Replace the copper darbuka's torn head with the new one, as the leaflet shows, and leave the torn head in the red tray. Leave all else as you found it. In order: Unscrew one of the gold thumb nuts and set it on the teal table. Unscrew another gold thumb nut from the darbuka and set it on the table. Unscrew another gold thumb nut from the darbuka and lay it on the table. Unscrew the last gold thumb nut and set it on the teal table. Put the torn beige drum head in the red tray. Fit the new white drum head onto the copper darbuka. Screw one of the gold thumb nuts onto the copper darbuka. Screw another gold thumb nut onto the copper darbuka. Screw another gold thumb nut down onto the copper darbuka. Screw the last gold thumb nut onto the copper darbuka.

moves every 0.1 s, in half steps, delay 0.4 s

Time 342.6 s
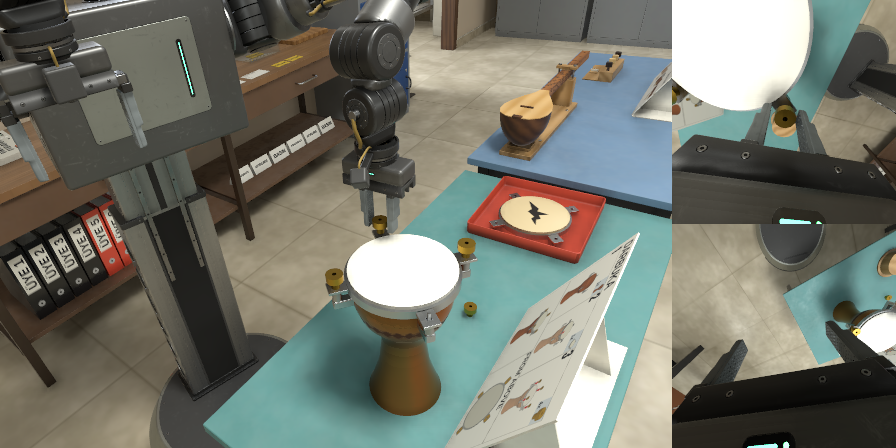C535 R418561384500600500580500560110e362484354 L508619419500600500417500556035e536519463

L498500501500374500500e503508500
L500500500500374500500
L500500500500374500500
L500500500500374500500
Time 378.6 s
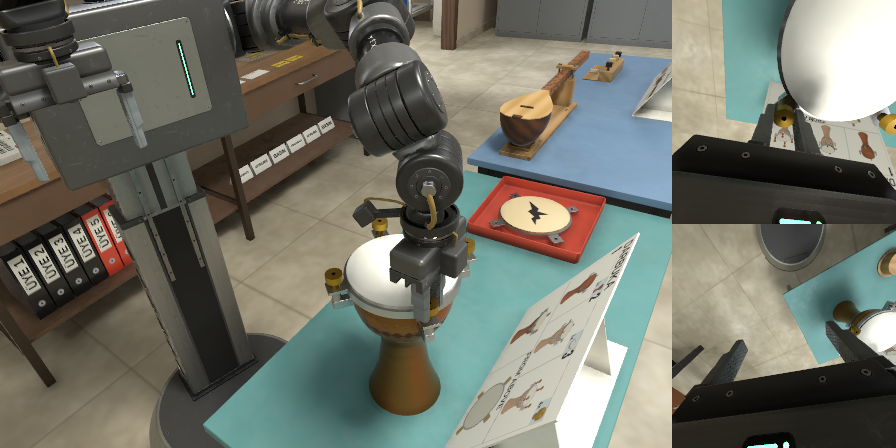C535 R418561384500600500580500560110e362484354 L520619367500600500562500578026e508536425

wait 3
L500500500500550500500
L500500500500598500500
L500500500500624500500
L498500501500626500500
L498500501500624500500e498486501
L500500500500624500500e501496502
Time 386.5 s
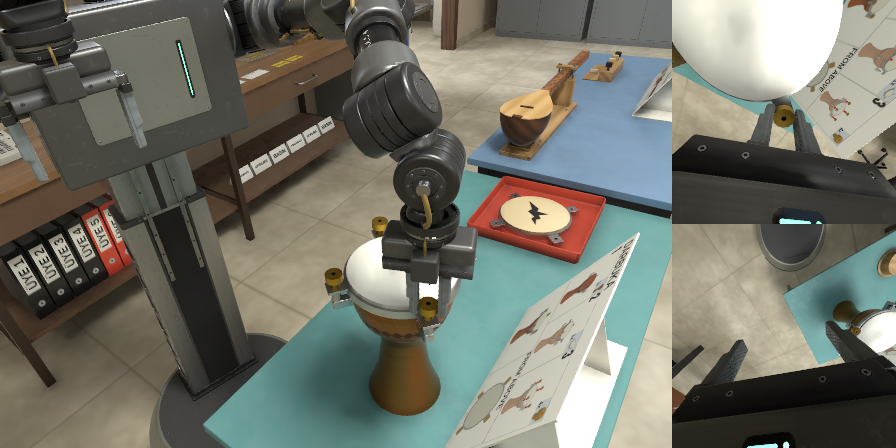C535 R417561384500600500580500560110e362484354 L520619367500600500595500470027e508531426

L498500501500626500500e499502498
L498500501500628500500e499500498
L498500501500626500500e500500500
L498500501500626500500e500500500
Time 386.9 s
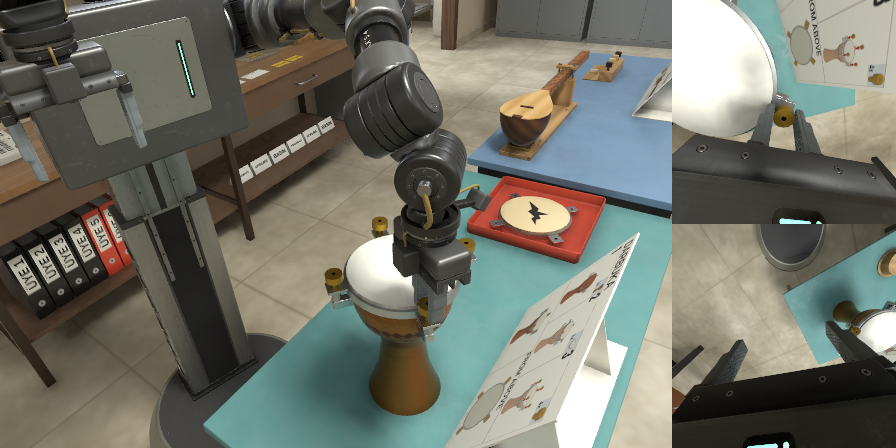C535 R417561384500600500580500560110e362484354 L520619367500600500527500404027e508531426

L500500503500626500500e500500500
L500500503500628500500e499502498
L500500503500626500500e500502500
L500500503500624500500e500500500
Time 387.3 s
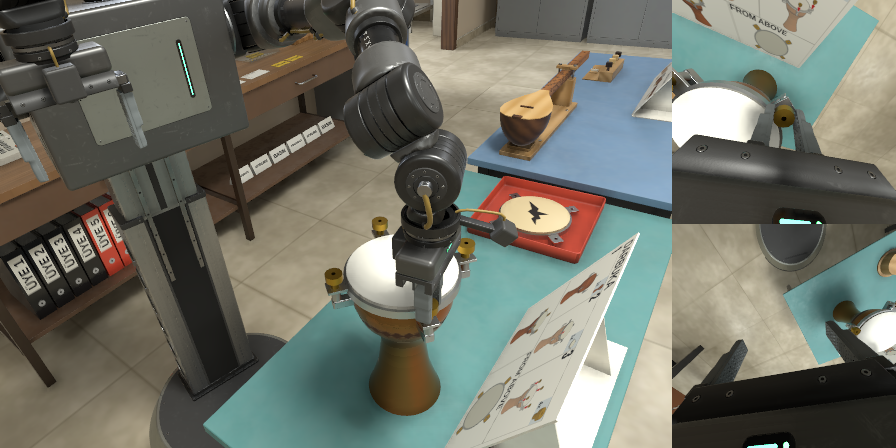C535 R418561384500600500580500560110e362484354 L520619366500600500443500418027e508531426

L501500502499626498500e499500498
L501500502499626498500e499498498
L501500502500628500500e500500500
L501500502500626500500
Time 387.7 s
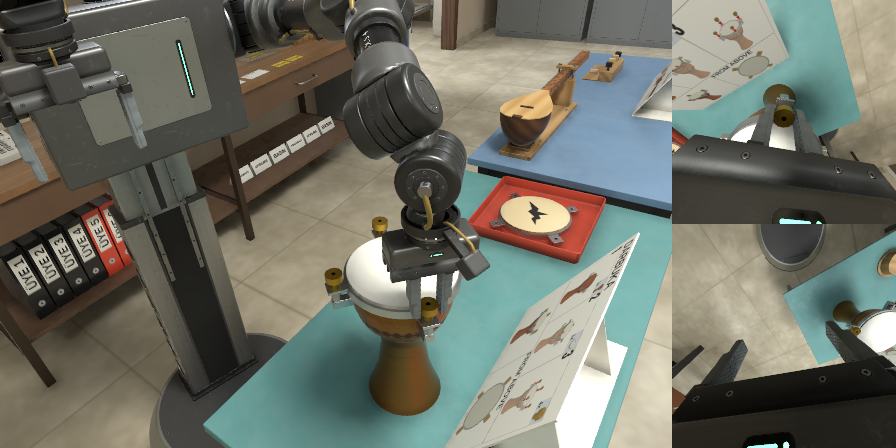C535 R417561384500600500580500560110e362484354 L520619366499600500402500482027e508532426

L501500502499600498510
L501500502499552498508e501494502
L501500502500516500500
hold
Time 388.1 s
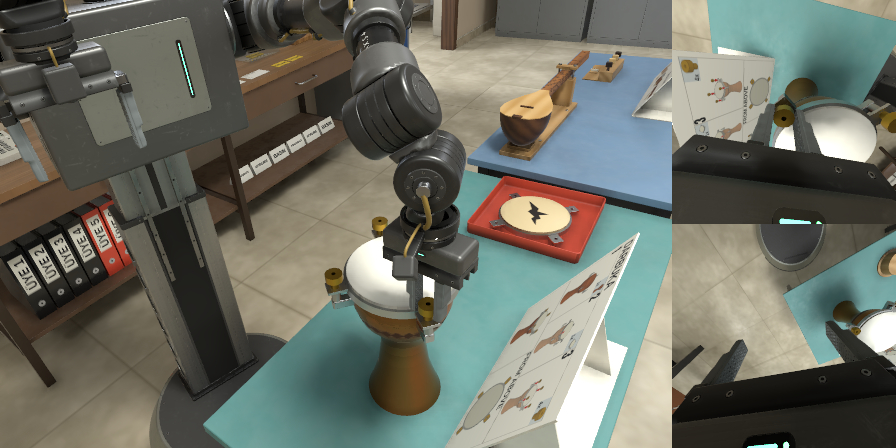C535 R417561384500600500580500560110e362484354 L520619366500600500431500572027e507531426

L500498500500474500500
L500498500500426500500
L500500500500388500500
L500502500500376500500
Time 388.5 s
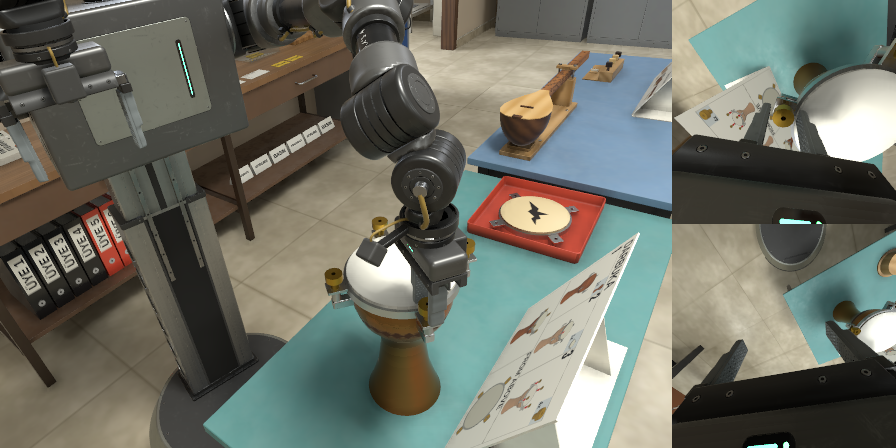C535 R417561384500600500580500560110e362484354 L520620367500600500470500595037e507530426

L500500500500376500500
L500500503500374500500e503510500
L498500501500374500500e500502500
L498500501500372500500e500500500
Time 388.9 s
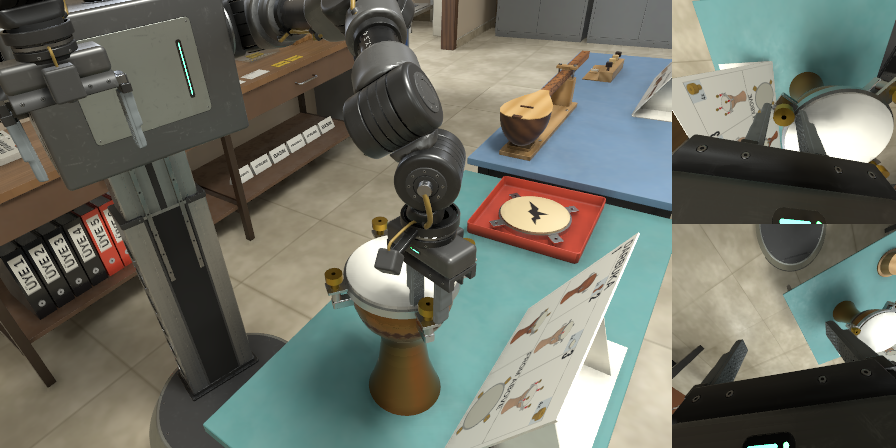C535 R417561384500600500580500560110e362484354 L520619367500600500432500574035e508533426

L500500500500374500500e500500500
L500500500500374500500e500500500
L500500500500374500500e500500500
L500500500500374500500e500500500
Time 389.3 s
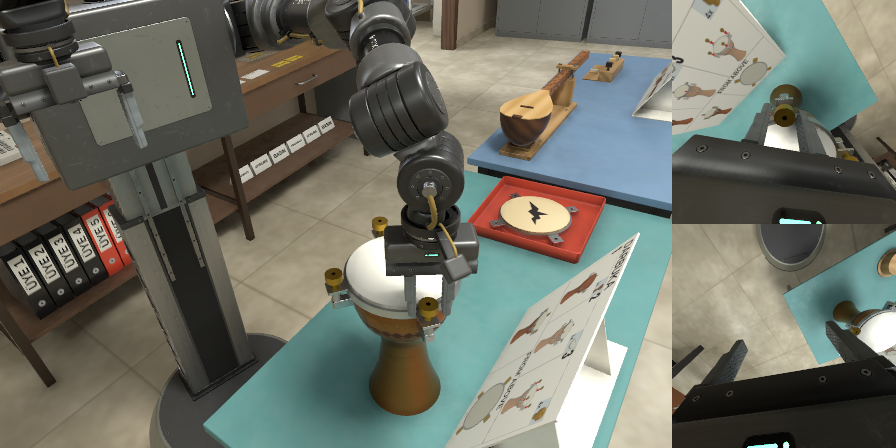C535 R418561384500600500580500560110e362484354 L520620367500600500400500495035e508535426

L500500500500374500500e500500500
L498500501500374500500e500502500
L500498500500374500500e500502500
L500500500500372500500e500502500
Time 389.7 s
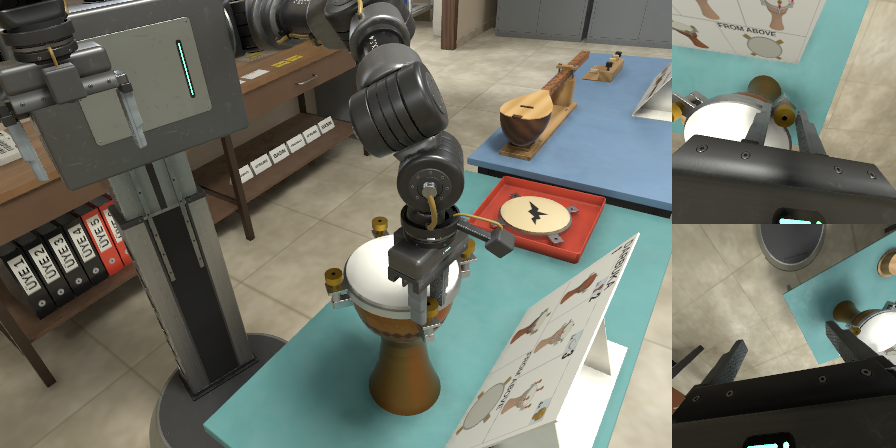C535 R418561384500600500580500560110e362484354 L520620367500600500441500420035e508536426

L500500500500374500500e500500500
L498500501500374500500e500500500
L500498500500374500500e500498500
L500500500500374500500e500498500
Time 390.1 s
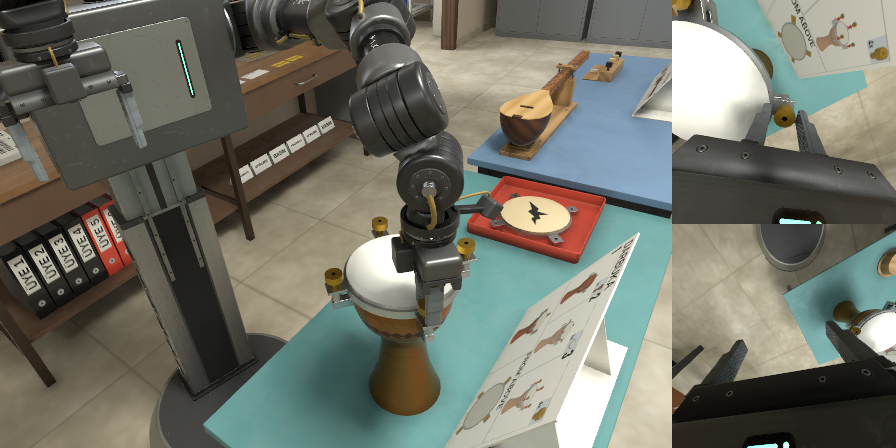C535 R417561384500600500580500560110e362484354 L520620367500600500513500401035e508536426

L500500500500374500500e500500500
L500500500500374500500e501498502
L500500500500374500500e500500500
L500500500500374500500e500500500
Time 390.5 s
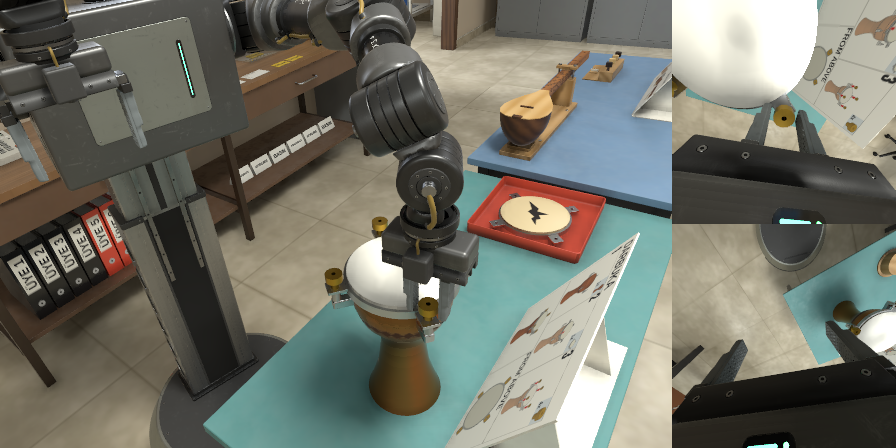C535 R418561384500600500580500560110e362484354 L520619367500600500585500448035e508536426

L498498501500400500500
L500498500500446500500
L500500500
hold
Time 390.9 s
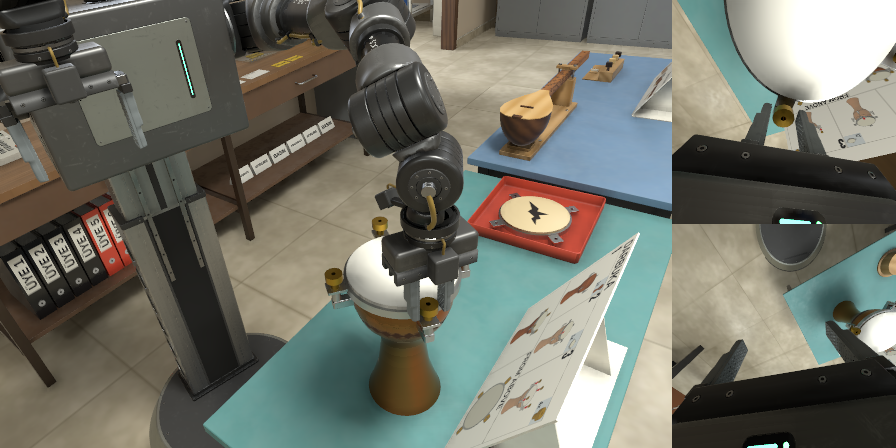C535 R417561384500600500580500560110e362484354 L520620367500600500590500543035e508536426

hold
L500500500500502500486
hold
hold
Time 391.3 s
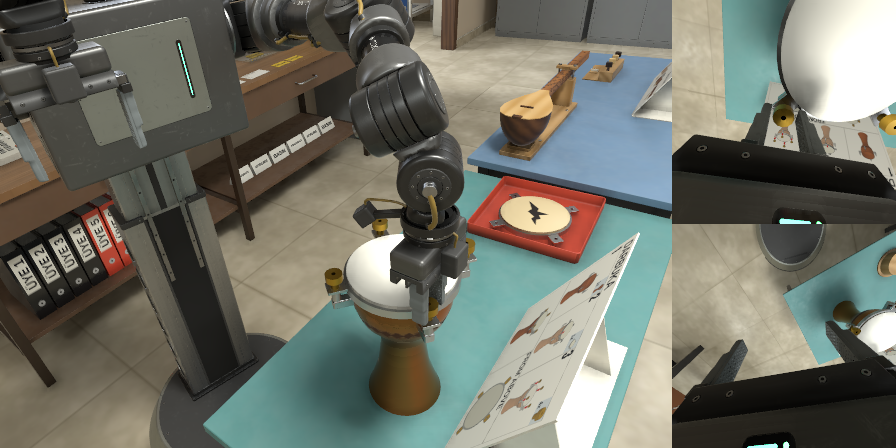C535 R417561384500600500580500560110e362484354 L520619367500600500562500579035e508537425

hold
L498498501500508500500
L498500501500548500493
L500500500500594500504
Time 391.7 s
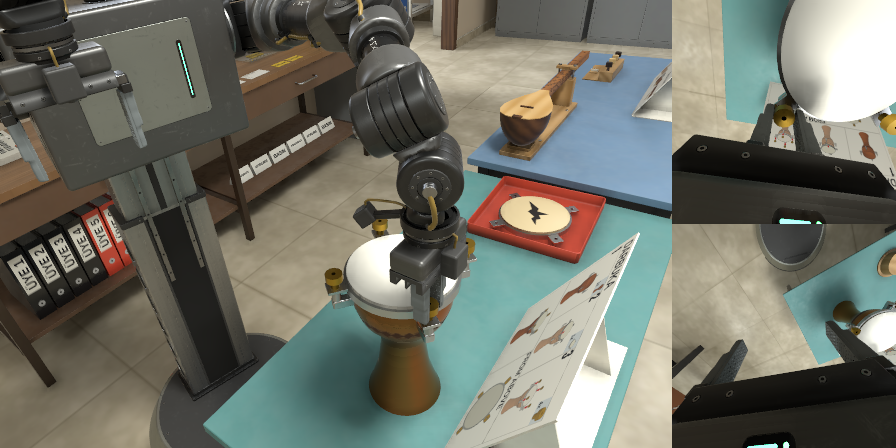C535 R417561384500600500580500560110e362484354 L520620367500600500562500578027e508537425

L500500500500620500500
L501498502500626500500
L501500502500626500500
L501500502500628500500e498488501
